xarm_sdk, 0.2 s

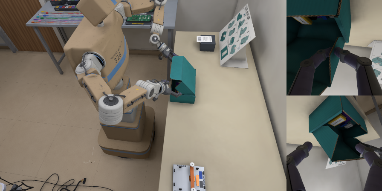R 431 -145 971, 43 62 -66, -73 67 15, 88, tips 0 -53 146, 0 52 147. L 458 113 925, 77 -34 -54, 26 94 -21, 0, tips 0 7 145, 0 -7 147. Base. Camera 457 -879 1822, -17 60 -78, 98 17 -9
right.set_servo_cartesian([431.0, -144.8, 970.6, 166.9, 47.6, -142.3])
right.set_gripper_position(592)
right.move_thumb(0.0, -52.7, 146.2)
right.move_index(0.0, 51.7, 146.8)
left.set_servo_cartesian([458.0, 113.3, 925.1, -158.7, 54.5, -178.1])
left.set_gripper_position(0)
left.move_thumb(0.0, 6.8, 144.8)
left.move_index(0.0, -6.8, 146.7)
base.move(0.0, 0.0, 0.0)

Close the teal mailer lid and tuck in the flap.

right.set_servo_cartesian([433.8, -136.5, 988.0, 169.6, 44.3, -131.9])
right.set_gripper_position(598)
right.move_thumb(0.0, -53.0, 146.1)
right.move_index(0.0, 52.5, 146.6)
left.set_servo_cartesian([458.0, 112.8, 924.7, -158.6, 54.4, -178.1])
left.move_thumb(0.0, -6.8, 138.1)
left.move_index(0.0, 17.7, 133.0)
base.move(-0.1, -0.1, 0.0)
